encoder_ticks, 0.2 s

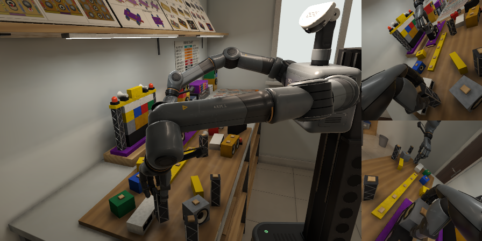R joints 104 40 -118 61 -17 45 116, 669 1 142, 2 0 -100, 32 95 0, 58, tips 17 6 124, 27 81 125, 6 81 124, -15 74 121. L joints 81 71 -87 47 141 -73 -74, 649 458 121, 0 0 -100, -51 86 0, 25, tips 16 -26 123, 25 -67 125, 6 -68 125, -14 -62 121. Torso joints 629. Base. Camera 539 950 508, 8 -94 -34, -100 -7 -5
3227,2505,708,2744,1850,2556,3373,58,17,6,124,27,81,125,6,81,124,-15,74,121,2975,2852,1062,2585,3654,1217,1210,25,16,-26,123,25,-67,125,6,-68,125,-14,-62,121,629,0,0,2048

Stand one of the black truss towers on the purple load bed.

3227,2506,708,2744,1850,2557,3374,61,17,5,124,27,82,125,6,84,124,-15,77,121,3023,2900,1053,2695,3628,1254,1312,10,19,-43,119,24,-56,121,6,-61,123,-14,-62,121,629,0,0,2048
